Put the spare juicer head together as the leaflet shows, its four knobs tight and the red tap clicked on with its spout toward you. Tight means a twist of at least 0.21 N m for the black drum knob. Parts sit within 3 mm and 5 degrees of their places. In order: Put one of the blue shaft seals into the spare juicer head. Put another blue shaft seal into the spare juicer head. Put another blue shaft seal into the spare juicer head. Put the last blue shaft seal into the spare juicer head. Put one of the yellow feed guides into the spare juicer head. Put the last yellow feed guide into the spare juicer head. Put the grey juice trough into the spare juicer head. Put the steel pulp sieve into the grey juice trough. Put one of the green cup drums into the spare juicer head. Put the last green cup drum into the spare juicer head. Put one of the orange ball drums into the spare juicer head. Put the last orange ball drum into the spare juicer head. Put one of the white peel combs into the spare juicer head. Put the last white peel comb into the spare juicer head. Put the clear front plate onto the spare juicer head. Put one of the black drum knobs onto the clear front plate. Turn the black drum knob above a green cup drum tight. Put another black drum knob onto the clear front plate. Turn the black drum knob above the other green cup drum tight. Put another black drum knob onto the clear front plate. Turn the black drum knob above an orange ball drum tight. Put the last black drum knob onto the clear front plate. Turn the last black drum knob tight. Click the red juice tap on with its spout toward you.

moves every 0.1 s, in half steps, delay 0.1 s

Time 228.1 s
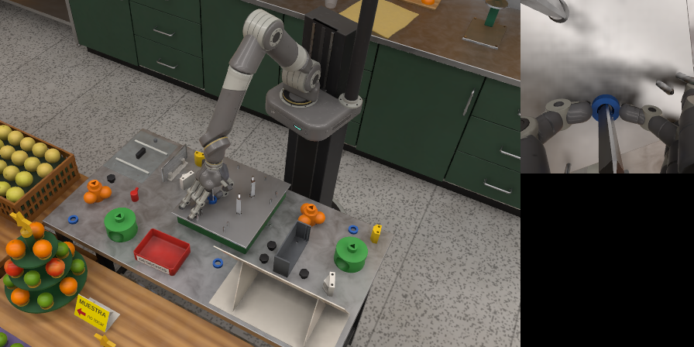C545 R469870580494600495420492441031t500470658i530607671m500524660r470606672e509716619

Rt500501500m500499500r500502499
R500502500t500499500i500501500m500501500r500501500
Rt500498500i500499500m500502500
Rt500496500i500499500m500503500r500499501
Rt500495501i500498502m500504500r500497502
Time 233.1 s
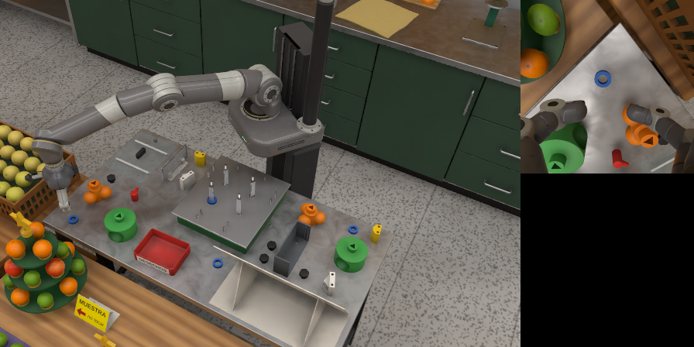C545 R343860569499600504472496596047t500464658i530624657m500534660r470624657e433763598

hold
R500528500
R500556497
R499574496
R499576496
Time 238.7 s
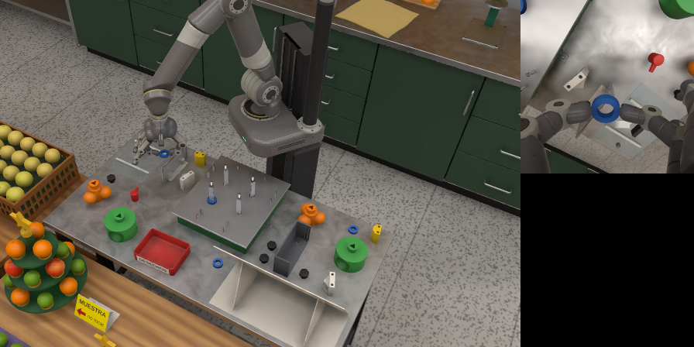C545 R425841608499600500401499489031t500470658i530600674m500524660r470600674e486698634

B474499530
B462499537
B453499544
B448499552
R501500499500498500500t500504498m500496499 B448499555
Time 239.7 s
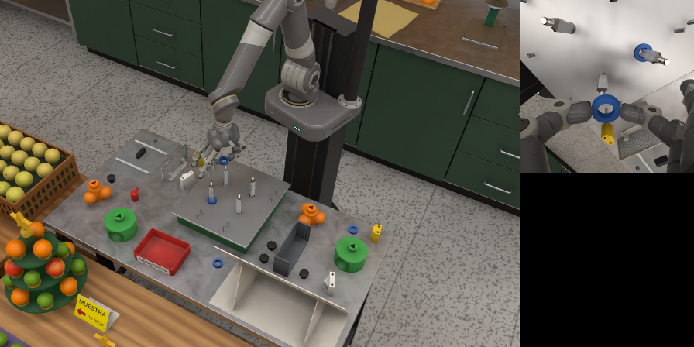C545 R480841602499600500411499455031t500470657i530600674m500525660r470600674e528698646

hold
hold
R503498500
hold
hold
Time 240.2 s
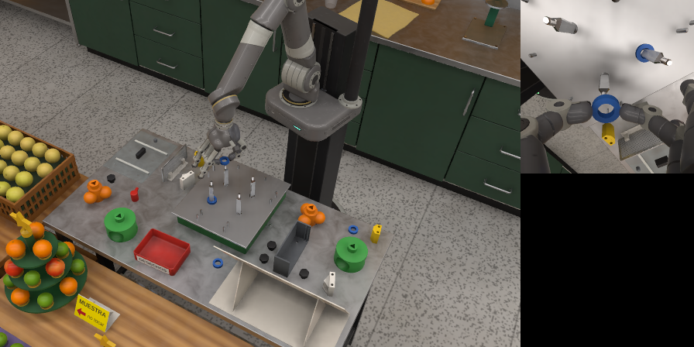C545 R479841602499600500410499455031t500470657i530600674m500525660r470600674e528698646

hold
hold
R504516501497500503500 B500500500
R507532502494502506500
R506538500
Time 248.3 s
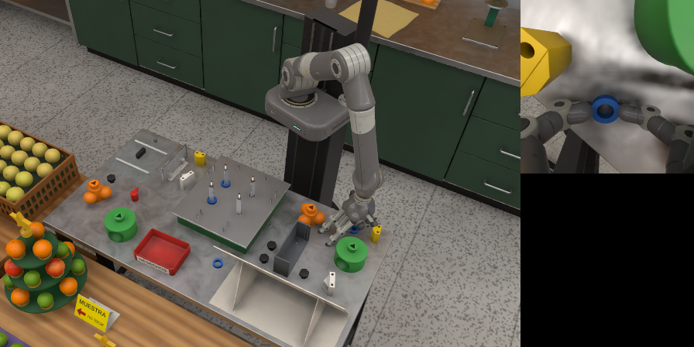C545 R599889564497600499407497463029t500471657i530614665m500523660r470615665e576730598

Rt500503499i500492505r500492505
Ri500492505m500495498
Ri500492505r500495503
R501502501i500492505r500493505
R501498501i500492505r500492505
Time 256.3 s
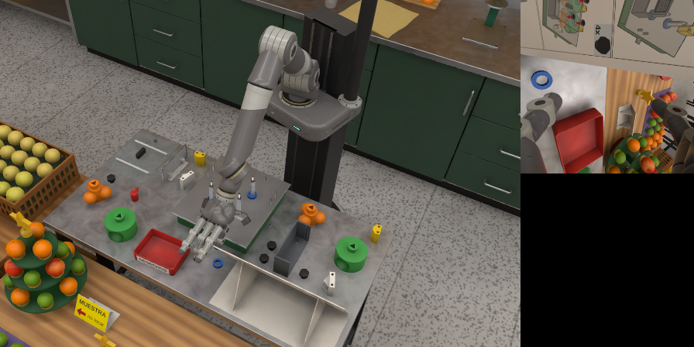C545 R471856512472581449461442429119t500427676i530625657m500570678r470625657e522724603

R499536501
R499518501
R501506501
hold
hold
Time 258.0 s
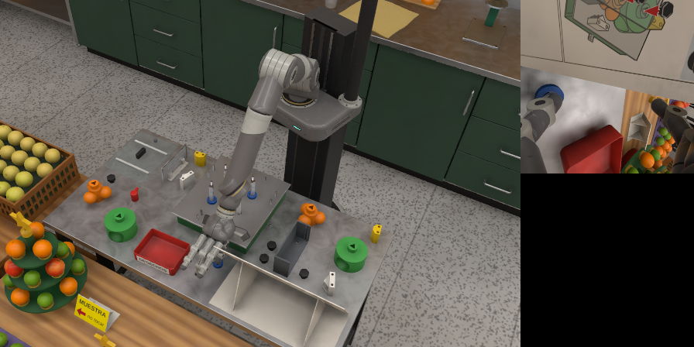C545 R471872512472581449462442428119t500427676i530625657m500570678r470625657e521734594

hold
R486500503
R473500504
R467500506
R469498505
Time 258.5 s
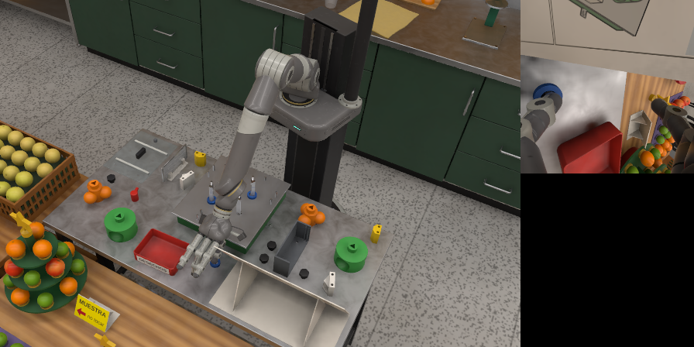C545 R466872513472581449461442428119t500427676i530625657m500570678r470625657e517735595

R470498504
R469500502
R466500505
R469498505
R474492505
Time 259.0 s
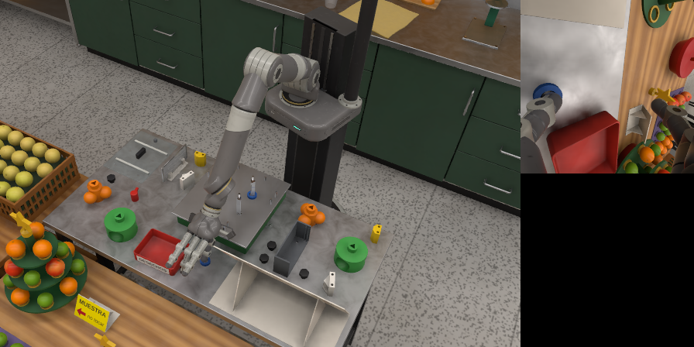C545 R457872514472581449461442428119t500427676i530625657m500570678r470625657e509736598

R483486503
R490488501
hold
hold
R504498507507494496500t500507500m500496500
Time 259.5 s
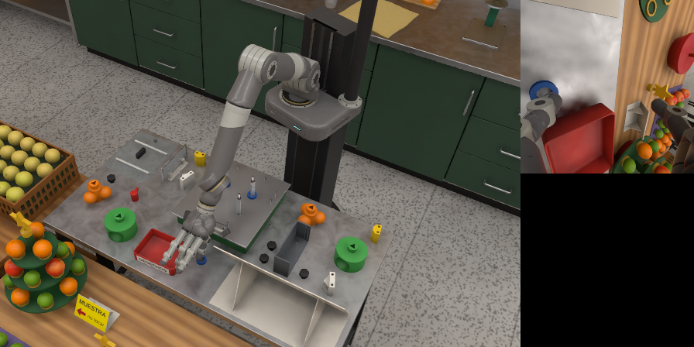C545 R455870515472581449462442428119t500427676i530625657m500570678r470625657e506735600

R507492513516486493500t500515500m500488500
R503488514520480492500t500514500
R507494516526474489500t500508500m500488500
R510498519530472488500t500503500m500488500
R512500521536468488500t500502500m500488500
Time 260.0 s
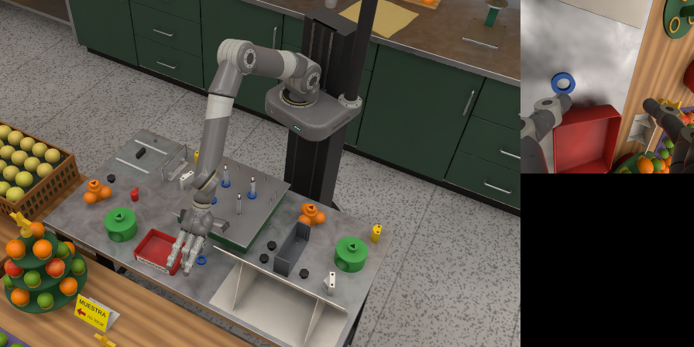C545 R458869519488592464474462412092t500440676i530625657m500555678r470625657e486738614

R518502524540462489500t500505500m500488496
R519508523543462492500t500508500m500488490
R518512522541466496500t500509500m500487483
R514518514528476498500t500509498m500490486
R507524507513490499500t500511491m500497493
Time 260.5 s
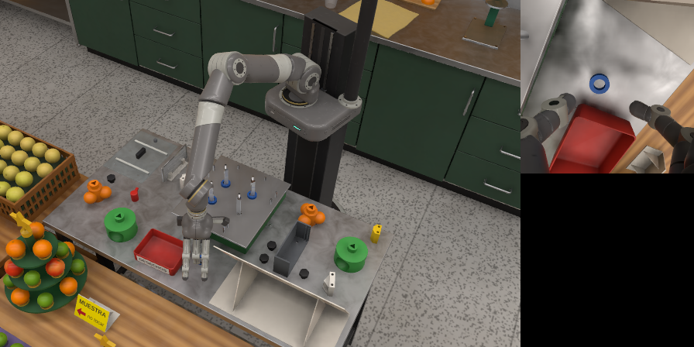C545 R462872525500600495502495400063t500449676i530625657m500535663r470625657e483749609

R501520504t500512486m500499497
Rt500512484
Rt500509496i500499501m500494497r500499501
Rt500496506i500500499m500500499r500500499
Rt500498503
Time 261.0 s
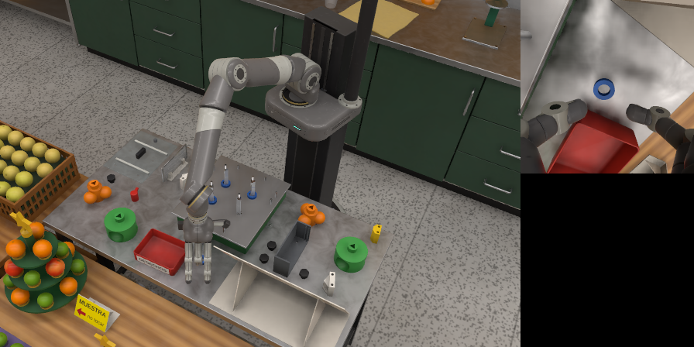C545 R462874526500600497503497400045t500463664i530624657m500531659r470624658e483751608

Rt500500494m500502501r500501499
Rt500505493i500502498m500497500r500502498
R501514501t500498499i500504496m500500501r500504496
R504536504t500501498
R504550504i500503497r500505496
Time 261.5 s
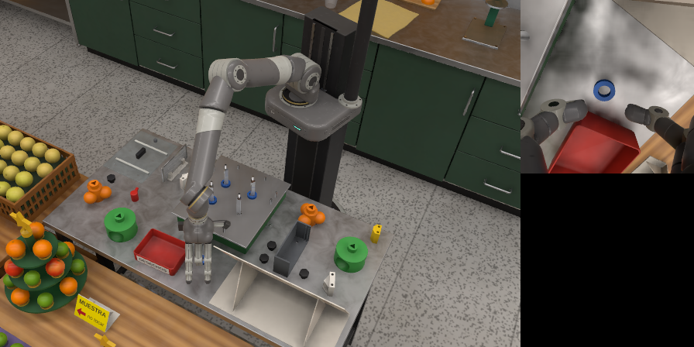C545 R463878526500600497503497400047t500462661i530620661m500532660r470621661e483752607

R501552501t500502497i500503497r500503497
R500542500499500501500i500503497r500505496
R501532501i500503497r500502498
R500518503i500503497r500501499
R499506501i500503497
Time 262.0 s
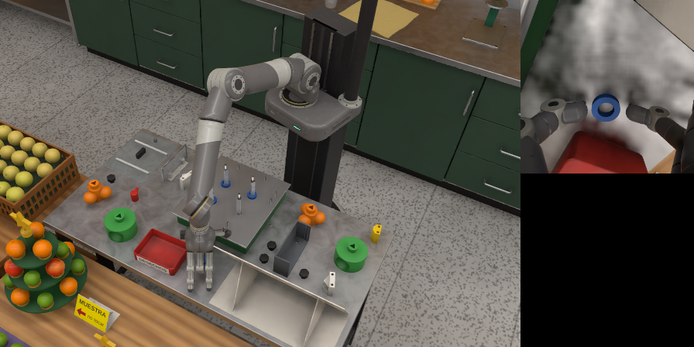C545 R463888527500600497503497400045t500464658i530617664m500533660r470625657e482758604

hold
Ri500505496
Ri500509492m500498500
Rt500508500m500490500
Rt500510500m500489500
Rt500506500m500495500
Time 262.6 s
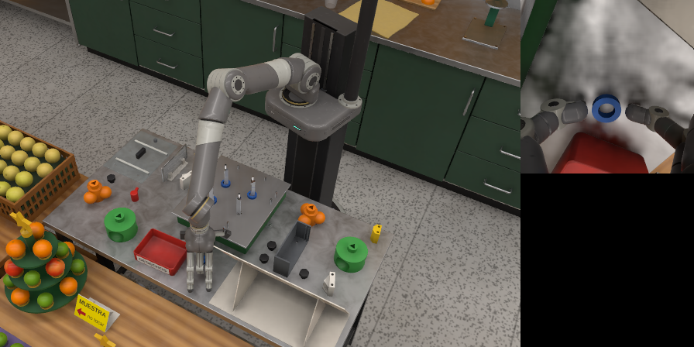C545 R463888527500600497503497400038t500467658i530619662m500528660r470624657e482758605

Rt500504500m500495500
Rt500499499i500505496m500497498r500499501
Rt500500499i500501499m500494497r500493506
Ri500497503
Rt500503499i500493506m500494498r500492506
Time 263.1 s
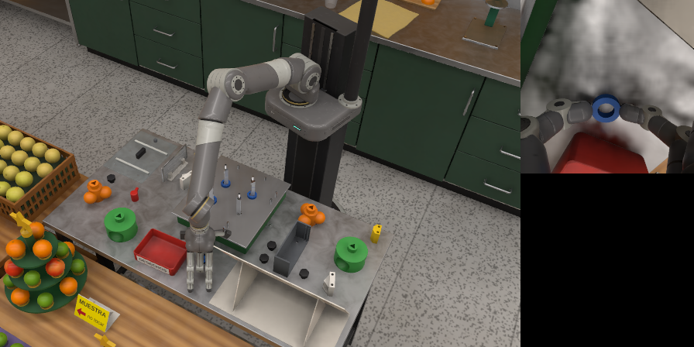C545 R463889527500600496503496400031t500470658i530621660m500524660r470621660e482758605

Ri500492506m500495499r500492506
Ri500493505r500492506
Rt500504499i500495504r500492505
R500498500i500494504r500492505
R500492500i500494504r500492505
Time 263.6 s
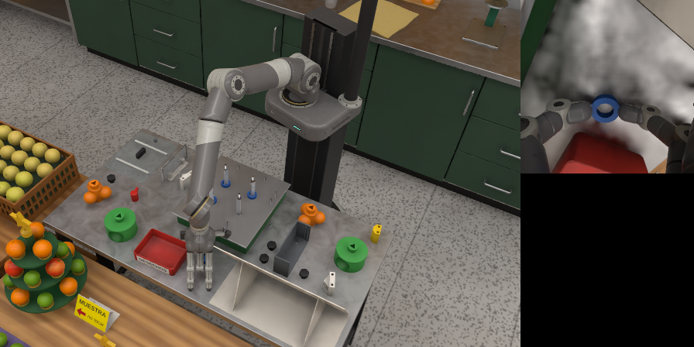C545 R463888527500600496503496400030t500470658i530613667m500523660r470611667e482758605

R501476501i500497502r500492505e498488507
R501456501i500497502r500492504e501474513
R497426500e507456519
R500398500e512442524
R501382499e518436527
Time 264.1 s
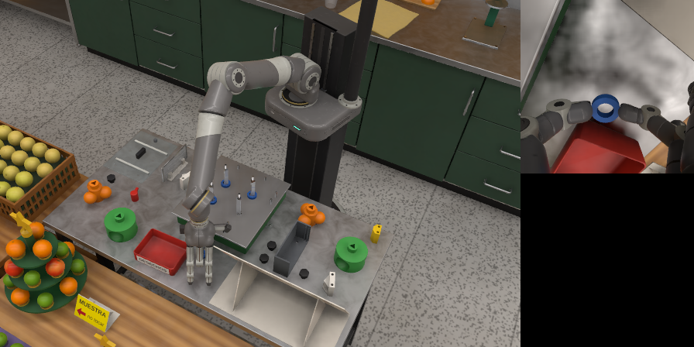C545 R463875527500600496503496400030t500470658i530607671m500523660r470600673e483748609

R501376499e521438527
R500376500e521440527
R500376500e522446526
R504376504
R508378511
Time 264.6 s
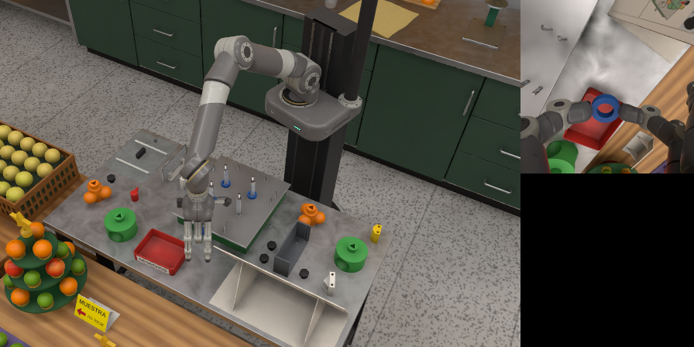C545 R463841527500600496503496400029t500470658i530607671m500523660r470600673e490731618

R524390530
R541410554503500500500
R558444577
R569482592504500499500
R572510597
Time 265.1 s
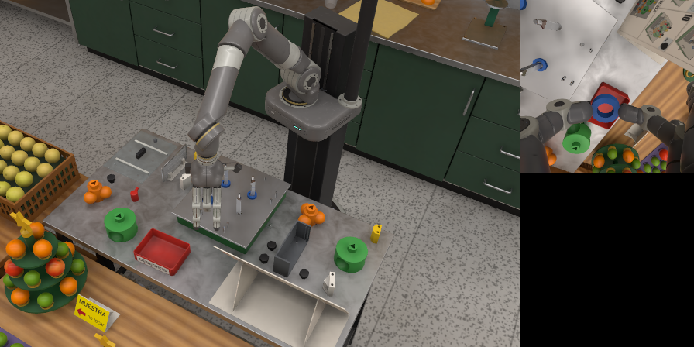C545 R474818541499600496503496400029t500470658i530607671m500523660r470600673e502712633

R572524597e544454560
R566542589504500499500
R558562577
R541574554
R522574532
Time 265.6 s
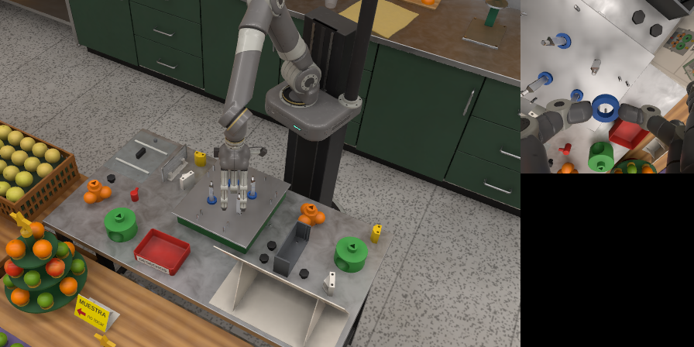C545 R492830564499600498503499400029t500470658i530607671m500523660r470600673e511704644

R508562514
R503544503
R503522500
R500506500
hold
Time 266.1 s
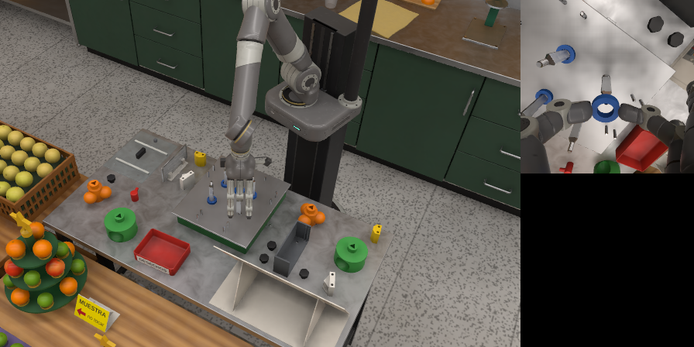C545 R494842567500600499503499400029t500470658i530607671m500523660r470600673e507707640

hold
R500516500
R500532500503502500500
R499538499
R500538497500500500500
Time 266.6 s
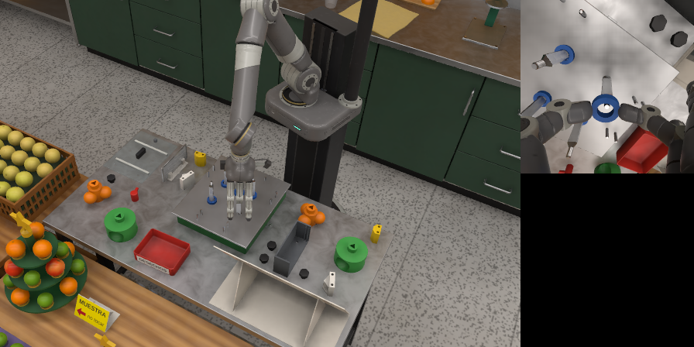C545 R494847567500600500502500400029t500470658i530607671m500523660r470600673e505709636

R501542501497500500500
R501546501496500501500
R499548501494500500500
R500550500494500500500
R499552501493500501500
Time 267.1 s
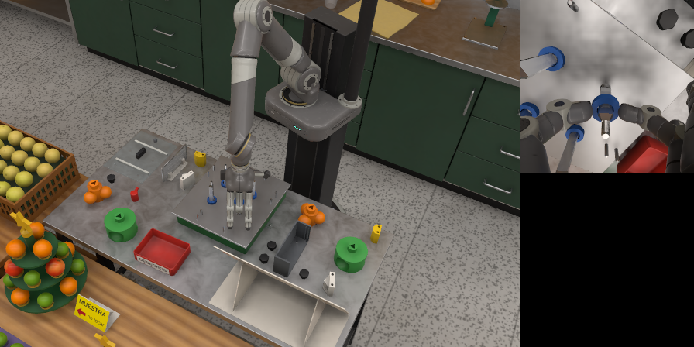C545 R494860567500600498502498400029t500470658i530607671m500523660r470600673e500715630

R501550501493500501500
R501538501494500500500
R499526501
R500512503
R501504501
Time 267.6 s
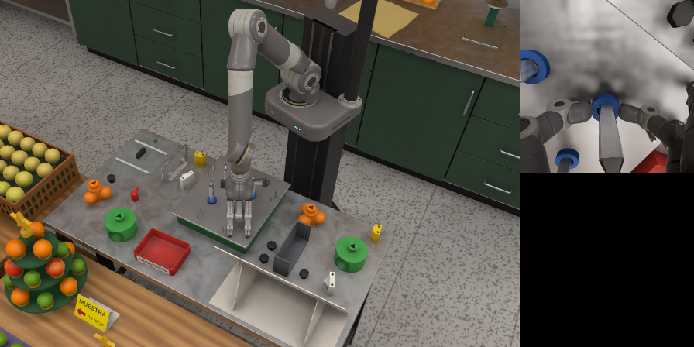C545 R494870567500600493502493400029t500470658i530607671m500523660r470601673e498719626

hold
hold
R500502500t500502499m500496499
R500504500t500501500m500499500
Rt500499500m500501500r500500501
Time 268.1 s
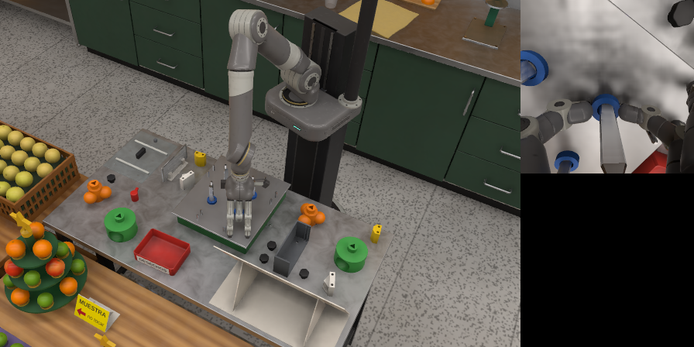C545 R494870567499600492502492400030t500471658i530607671m500524660r470601673e498719626

Rt500498500m500502500r500499500
Rt500496500m500503500r500499500
Rt500495500m500504499r500500499
Rt500493501i500509494m500508499r500507496
R500498500t500493501i500507495r500516491
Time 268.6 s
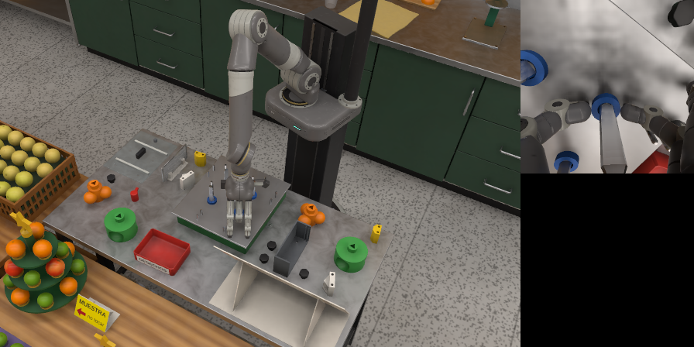C545 R494871567499600492502492400037t500467658i530607671m500528660r470602672e498719626

R500478500t500494501i500515488r500516490e495492518
R500452500i500511491r500517488
R499428501t500501499i500510492r500510492
R500416500
R501424499t500503499i500502498
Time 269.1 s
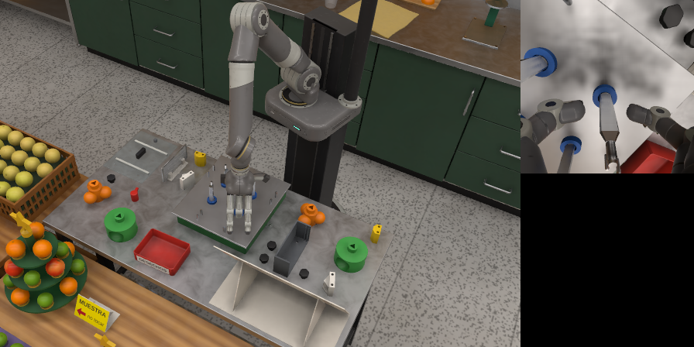C545 R494859567499600493502493400049t500462658i530624658m500534660r470623658e501712635

R501442499t500502500r500501499
R500468500
Ri500503497
hold
hold
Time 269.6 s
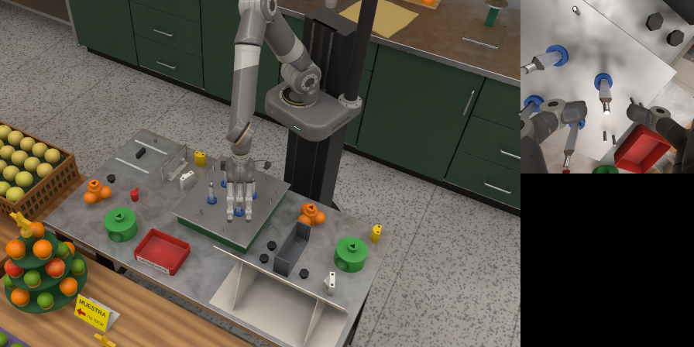C545 R494848567500600493502493400046t500464658i530622660m500534660r470624657e505708640

hold
Rt500494507i500499500m500506506r500496504
Rt500476518i500491507m500524517r500485512
Rt500458520i500481513m500544519r500475517
Rt500452512i500475514m500548511r500471517
Rr500478511
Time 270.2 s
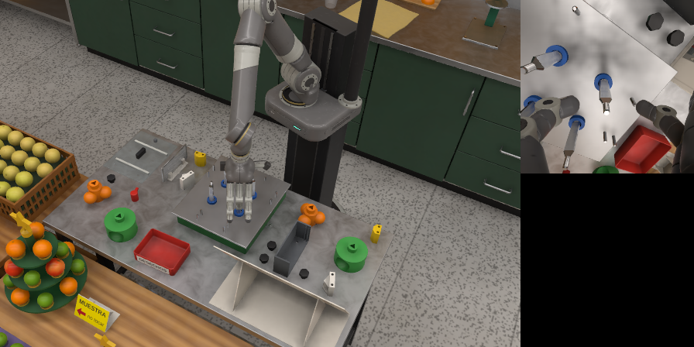C545 R494848567500600493502493400107t500436677i530606672m500566679r470607670e505708640

Rt500481498
Rt500492497i500496500m500505499
Rt500496499
R500494500t500502499i500495500m500495500r500495500
R496470507t500511499i500488500m500487500r500487500
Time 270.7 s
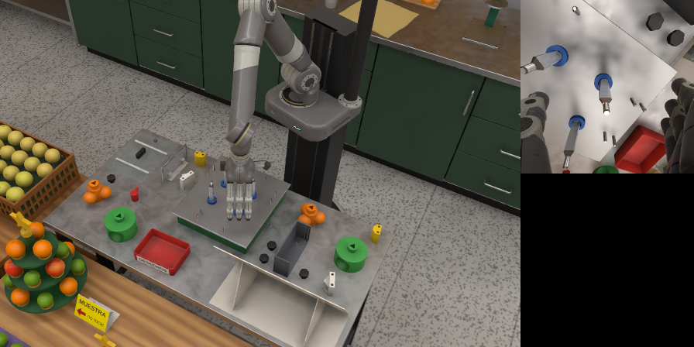C545 R494848567500600493502493400152t500408676i530590678m500590678r470591678e505708640

R488446520500502500500t500511500i500487500r500488500
R472444552500508500500t500510499i500488500m500489500r500489500
R455460585501512499500t500508500i500488500m500488500r500489500
R443480602504514499500t500507500i500488500m500488500r500488500
R440494608504516499500t500506500i500488500m500488500r500488500
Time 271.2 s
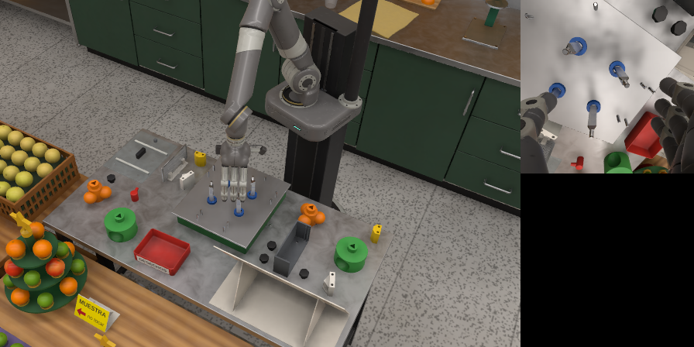C545 R487836581499600494496494400125t500423676i530572678m500571678r470572678e515700654

R440500608504516499500t500507499i500488500m500488500r500488500
R440500608504516499500t500508499i500488500m500488500r500488500
R439498609504516499500t500508499i500488500m500488500r500488500
R440498608506516500500t500509500i500488500m500488500r500488500
R441502609506516500500t500510500i500488500m500488500r500488500e501498530
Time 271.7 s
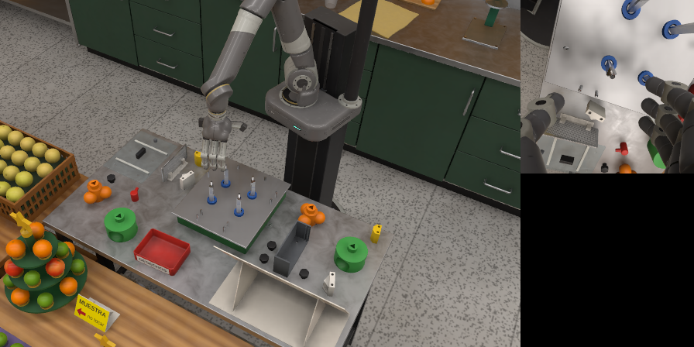C545 R470836611500600496480496402097t500433676i530554678m500553678r470554678e521697664

R441510606504516499500t500511500i500488500m500488500r500488500
R443528602504516499500t500512500i500488500m500488500r500488500
R449550594504514501500t500511500i500488500m500488500r500488500
R458576574504512501500t500511500i500495500m500495500r500495500
R471594553503508500500t500512500i500495500m500495500r500495500
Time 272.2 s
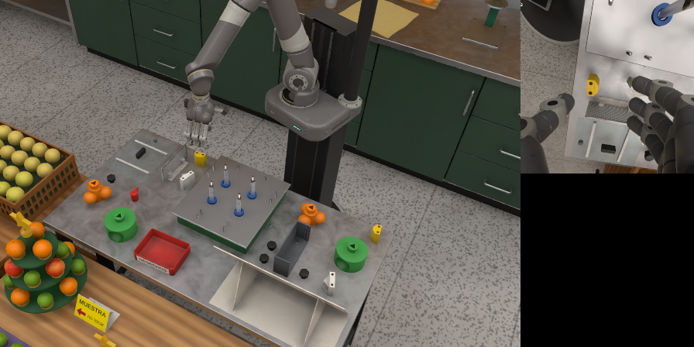C545 R456844639500600499466499406066t500447676i530536678m500536678r470537678e509701672

R482594531503504500500t500512500i500497500r500496500
R493580513503502503500t500512500
R499558501t500502500m500498500r500498500
R500538497t500509498i500494499m500494499r500494499
R500520497t500505500i500499500m500499500r500499500
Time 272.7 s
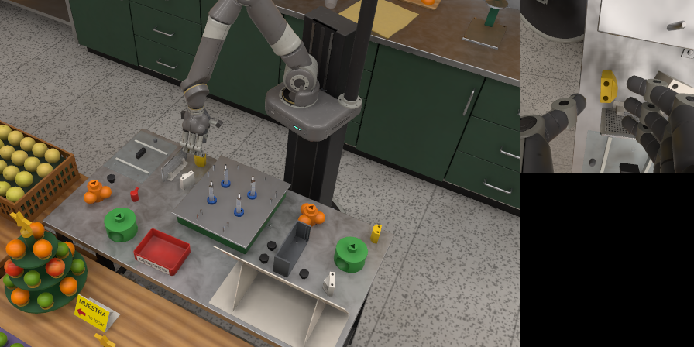C545 R452866646501600500463501407049t500460676i530533678m500533678r470533678e492710671

Rt500509498i500496499m500496499r500496499
Rt500501500i500502500m500503500r500502500
Rt500500501
Rt500499501i500503501
hold
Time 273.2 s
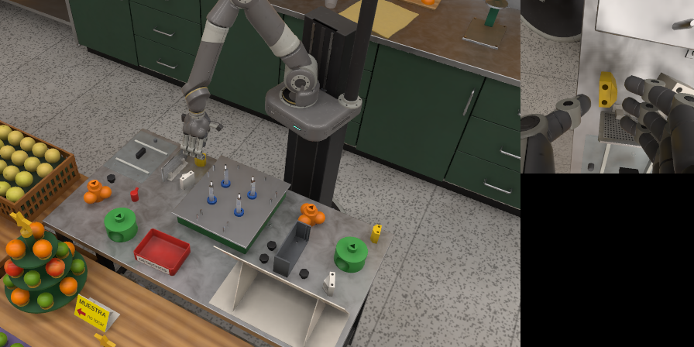C545 R452867645500600501463500407043t500465675i530531677m500532678r470531678e492711670

R500504500
R501524499
R503542497497500500500
R500544497
R500532500
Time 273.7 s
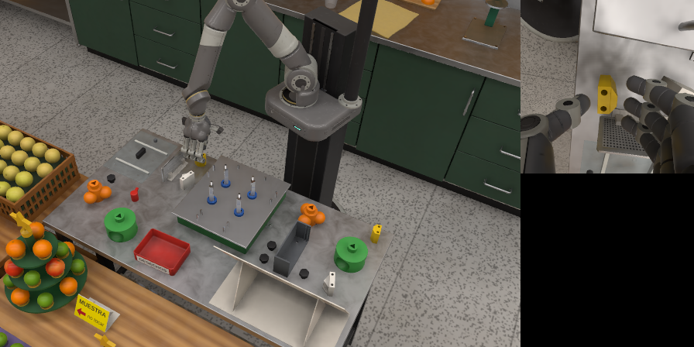C545 R453873645500600499463500407044t500465676i530533678m500533678r470532678e486715669

R500516500
R500504500
hold
hold
R500502500t500508500i500491500m500492500r500492500
Rt500512500i500487500m500489500r500489500
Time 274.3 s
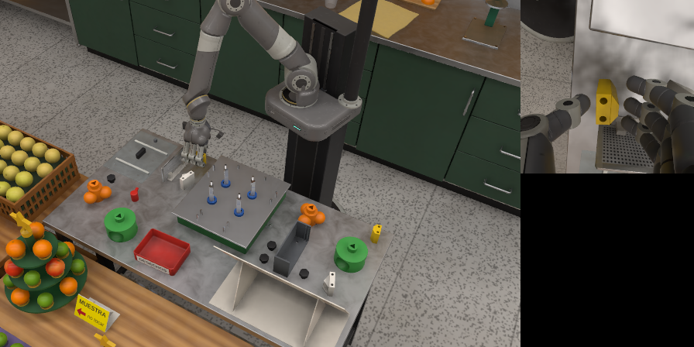C545 R453877645500600499463499407044t500465676i530533678m500532678r470532678e484717668

Rt500512500i500487499m500489500r500489500
Rt500511500i500494499m500489500r500490500
Rt500499500i500494500m500499500r500496500
Rt500501499i500500501r500499500
R500496500t500505498i500499500m500497499
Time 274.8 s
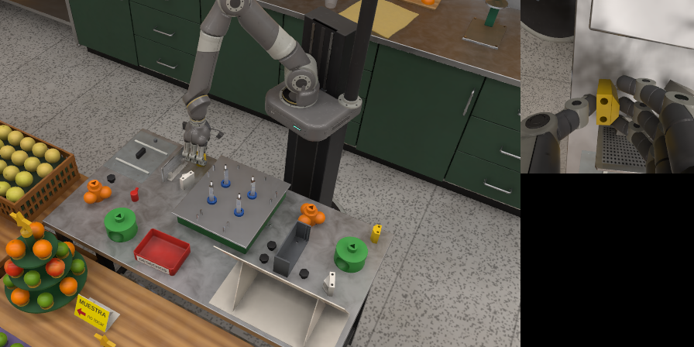C545 R453877645500600499463499407025t500475676i530519678m500523679r470518678e484717668

R501472499t500511497i500498499m500495499r500498499
R501440496500498500500t500513496i500495498m500492498r500496498
R502410482500492500500m500491497
R503394463500482500500i500496499m500488496r500496499
R507400438500468500500
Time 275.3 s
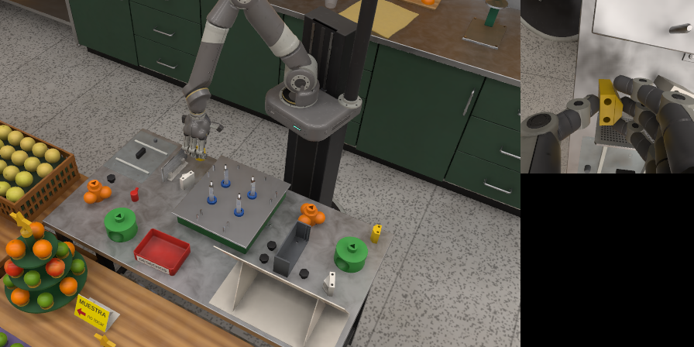C545 R453862642499600499468499405023t500480675i530515677m500526679r470516676e498706671

R511418414499458499500m500487496e544476497
R512440394499448499500e513492490
R511458384499442499500e490504481
R512470377497440497500e475514474
R512476377497440497500
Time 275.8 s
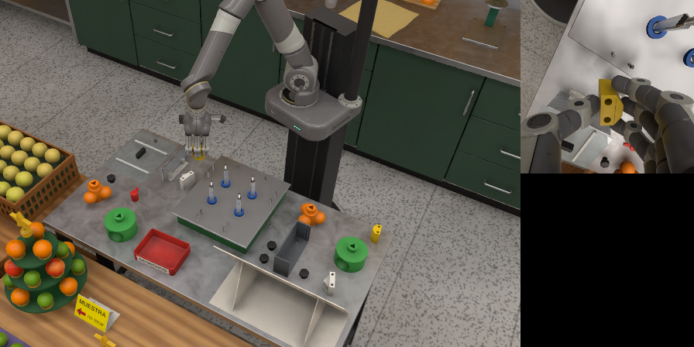C545 R455843616500600498514498401023t500480675i530514676m500526679r470514676e502704667

R512478377496438499500
R514478379496440499500
R514476379497440497500
R514480379499440499500
R512498383497442500500
